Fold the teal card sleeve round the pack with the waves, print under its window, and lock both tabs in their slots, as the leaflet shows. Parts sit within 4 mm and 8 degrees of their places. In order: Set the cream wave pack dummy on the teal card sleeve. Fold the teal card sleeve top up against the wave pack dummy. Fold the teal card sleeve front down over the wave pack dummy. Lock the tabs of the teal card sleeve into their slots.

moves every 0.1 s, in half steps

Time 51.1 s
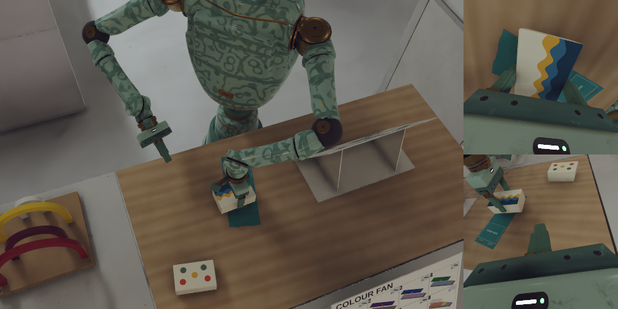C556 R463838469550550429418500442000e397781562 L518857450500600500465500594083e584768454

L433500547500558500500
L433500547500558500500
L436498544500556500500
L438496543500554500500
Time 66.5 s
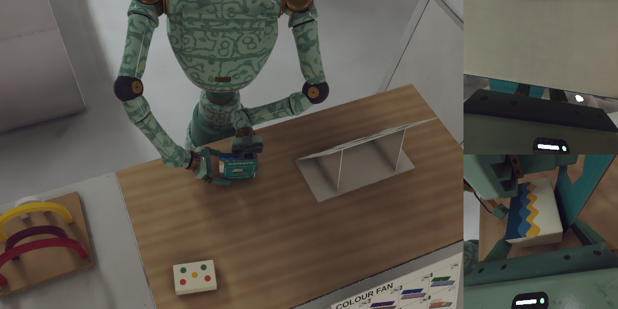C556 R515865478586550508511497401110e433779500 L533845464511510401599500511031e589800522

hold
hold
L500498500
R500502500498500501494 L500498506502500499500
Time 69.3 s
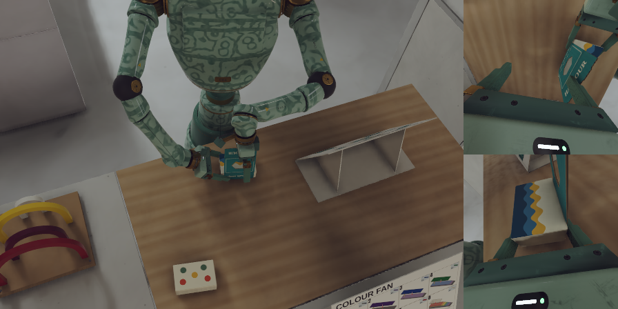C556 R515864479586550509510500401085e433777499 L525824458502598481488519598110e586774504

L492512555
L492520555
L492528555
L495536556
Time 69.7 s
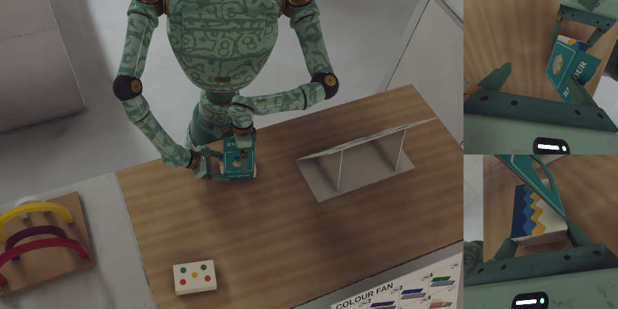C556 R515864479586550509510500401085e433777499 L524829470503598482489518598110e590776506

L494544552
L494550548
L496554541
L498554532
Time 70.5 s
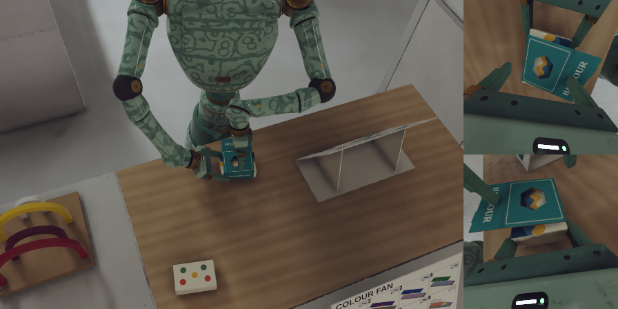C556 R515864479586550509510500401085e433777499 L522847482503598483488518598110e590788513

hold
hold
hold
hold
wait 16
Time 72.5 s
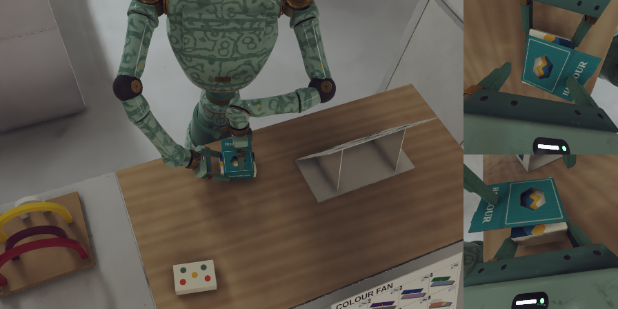C556 R515864479586550509510500401085e433777499 L522847482503598483488517598110e590788513

L502518506500504500500
L504536511
L505540509504502501500
L503534501511500503500
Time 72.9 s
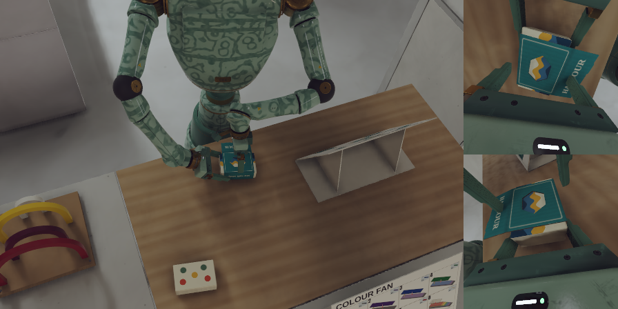C556 R515864479586551508510499401085e433777499 L523854483502599485490515598110e591791515

L502530499518500503500
R498496501504500499511 L501528497519500500500
L501520497513500500500
L501508497
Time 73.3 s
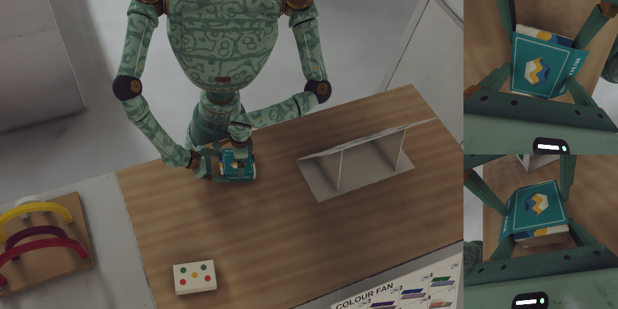C556 R514864479586550509510499401096e433777499 L523858483500600497490503599110e588792514

hold
R499498503
R481500500
R462498500 L502502499
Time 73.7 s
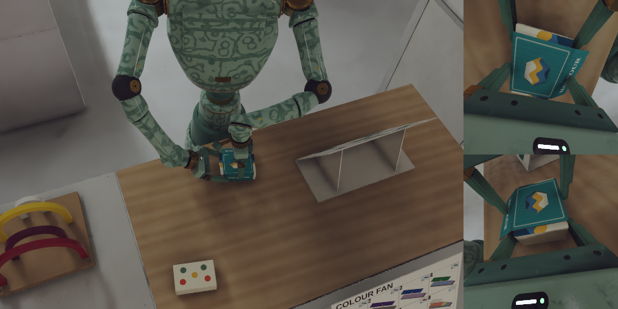C556 R512864478586550509510500401096e432777499 L523858483500600497490503599110e588792514

R451486497 L501508497
R451472499 L501514496502502499500
R461452510500502500500 L500520494504502499500
R480438523500504500460 L503522495504500499500
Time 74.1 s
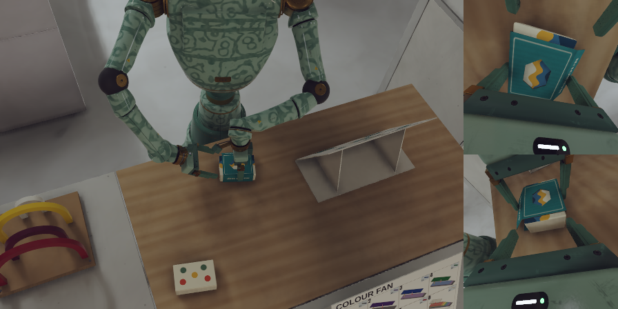C556 R503856480586550508509500400091e423771499 L523861482501600500491500600110e587793515

R512446530500502500460 L502522499
R541466531500500500460 L501520502
R553486527500500500460
R549498522500500500460 L500502500498500501493
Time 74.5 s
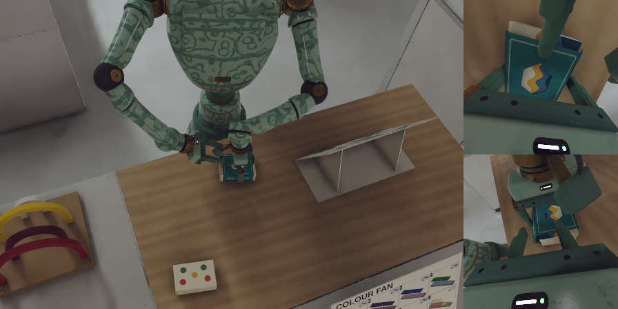C556 R511850486586550507508500400056e420766499 L523865482501600500491500600110e585794515

R529504512500500500460 L500496500
R510504505 L500494500500500500490
R501502502500500500460
R500500500500500500484
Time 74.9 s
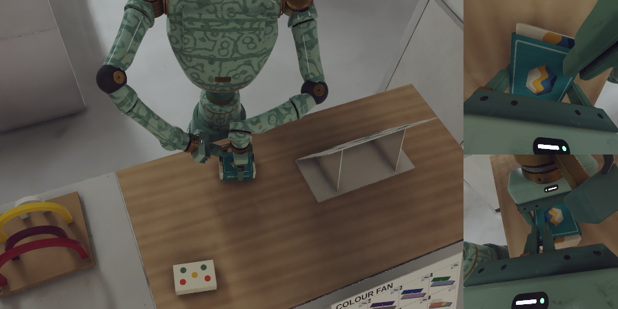C556 R513851487586550507508500400000e422768499 L523864482501600500491500600095e586794515

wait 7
L501498502
hold
hold
hold
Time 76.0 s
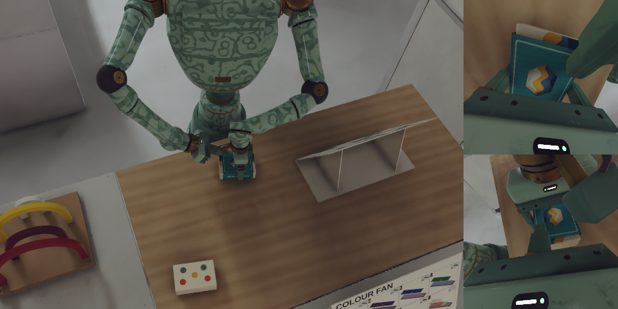C556 R513851487586550507508500400000e422768499 L523864482501600500491500600095e586794515

R501506502
R501514502 L500502500
R500516500 L500504500
R500512500e499514504
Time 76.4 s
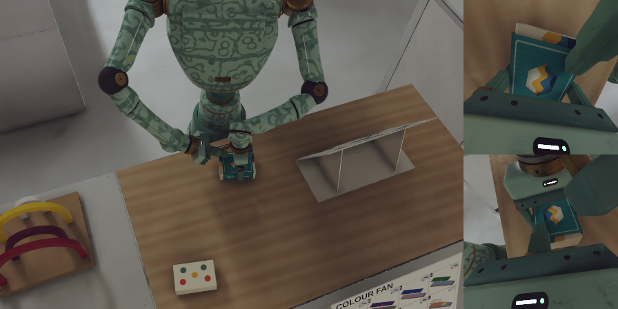C556 R514853487586550507508500400000e423769499 L523864482501600500491500600095e586794515

hold
R496506501 L501500502
L501500502498500501496
R498508501
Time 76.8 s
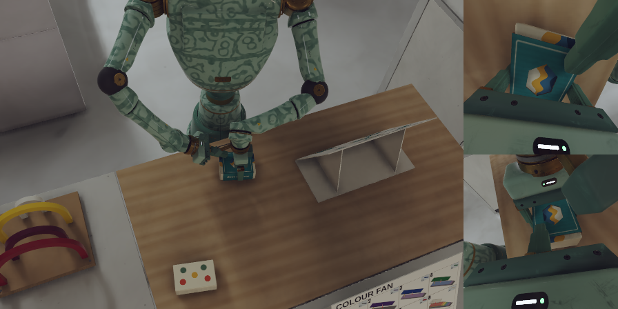C556 R513853486587550507508499400000e422770500 L523864482500600500491500600094e586794516

R501508502501500502500 L500502500
hold
R498508501 L500502500500500500493
hold
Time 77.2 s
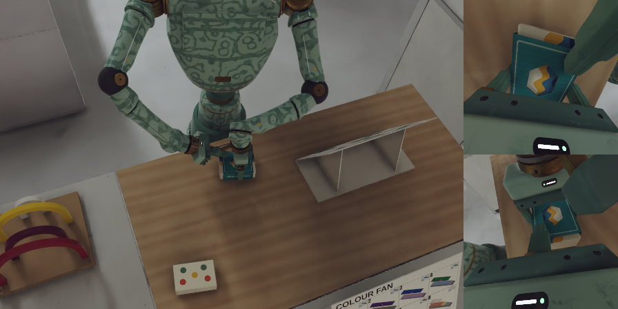C556 R514853487587549507508500400000e422771500 L523864482500600499491501600092e586795516

L500502500500500500490
L500502500500500500490
L501502502500500500490
R498510501 L499504503
L499504504500500500518
hold
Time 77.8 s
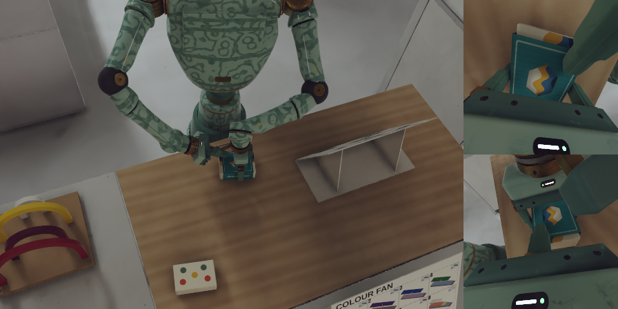C556 R514853486587549507508499400000e422771500 L523865482500600500491500600109e586795516

hold
hold
R498502501 L501498497
R499490503 L501496496
R501484502
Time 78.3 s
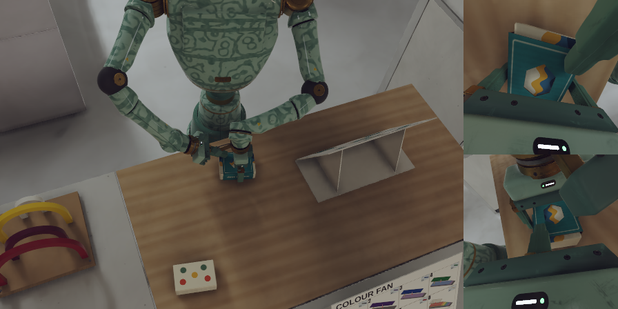C556 R513853487586550507508500400000e422770499 L523865482500600500491500600109e586795516

R500486500
hold
hold
R501500502
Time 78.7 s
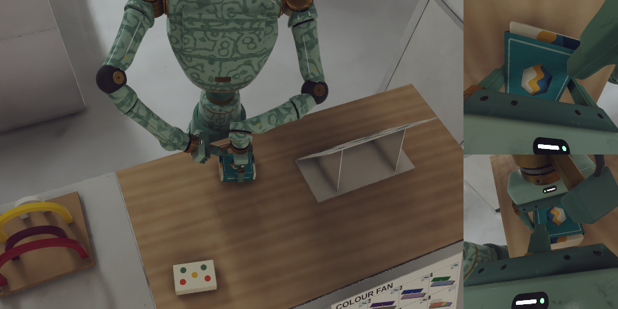C556 R513851487586550507508500400000e422768499 L523865482500600500491500600109e586795516

R499500496 L499500496
R496500487500502500500 L498500488500498500500
R496500482 L498498488
R497500490500502500500 L498496494
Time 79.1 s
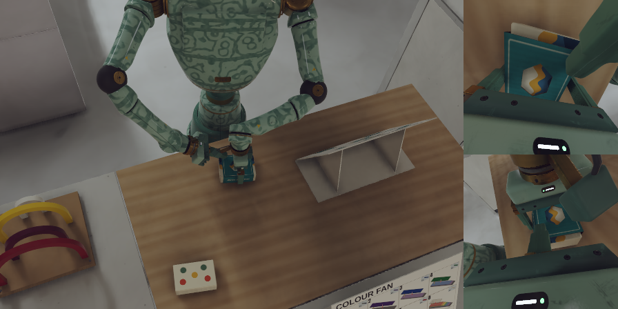C556 R513851484586550506507500400000e422768499 L523865480500600500490500599109e585794515

L499496498500500500492
L500494500500500500494
hold
hold
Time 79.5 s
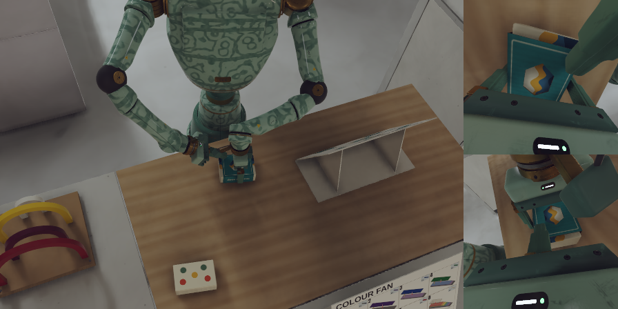C556 R512851484586550506507500400000e422768499 L523864480500600500490500599104e585794515

L500498500500500500490
L500498500498500501490
hold
L501500502500500500500
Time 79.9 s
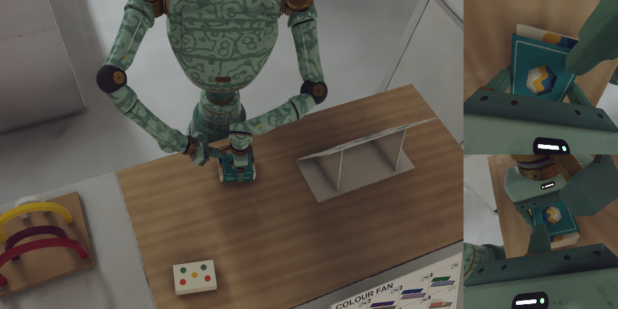C556 R512851484586550506507500400000e422768499 L523864480500600500490500599094e585794515

hold
hold
R501508502 L500500500500500500503
R501518502 L500502500
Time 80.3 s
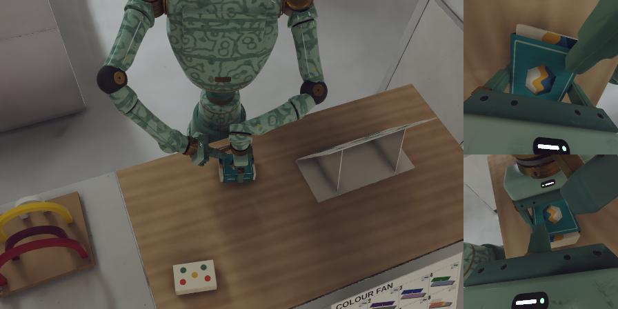C556 R513852484586550506507500400000e422768499 L523864480500600500490500599097e585794515

R500518500 L498504501500500500497
R500512500 L499504503500500500493
R498512501
R498514501 L501504497497500499494
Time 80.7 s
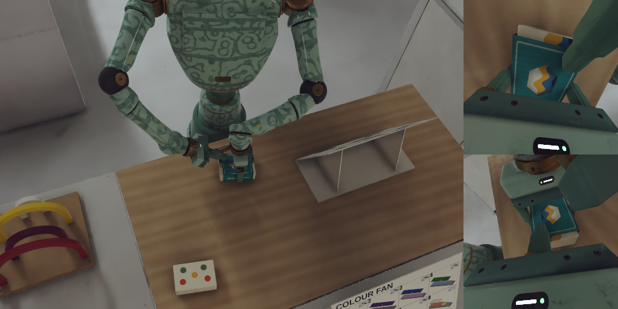C556 R513853484587549506507499400000e423770499 L523864480500600500490500599092e585794515

hold
hold
hold
L501504497500500500490
hold
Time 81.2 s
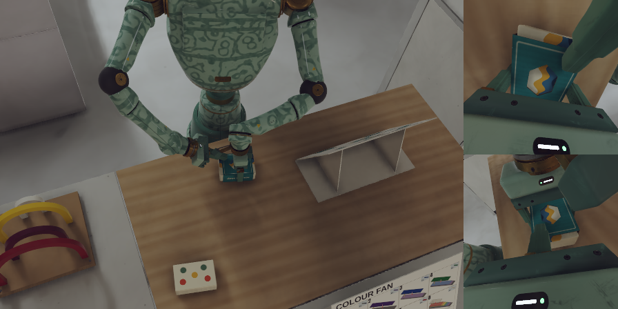C556 R513853484587549506507499400000e423771499 L523864480500600500490500599091e585794515

L500504500
R498514501 L501506502
hold
hold
L501506502500500500518
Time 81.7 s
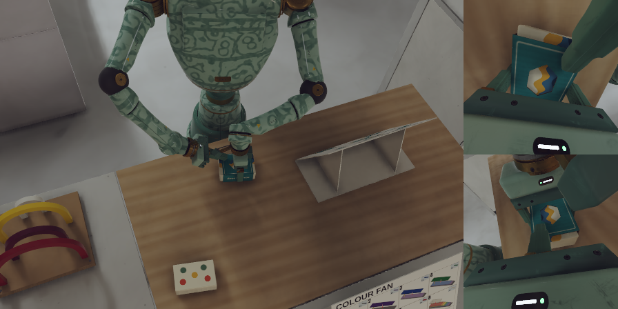C556 R513853484587549506507499400000e423771499 L523864480500600500490500599091e585794515

hold
hold
hold
R496512501
R497500503 L501498497
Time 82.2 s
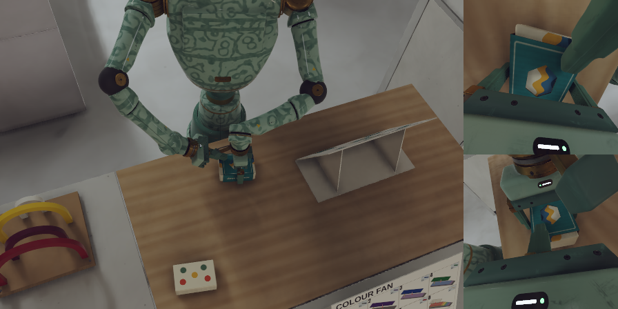C556 R513853484587549506507499400000e423771499 L523865480500600500490500599109e585795515

R499490503 L501496496
R502486499
hold
hold
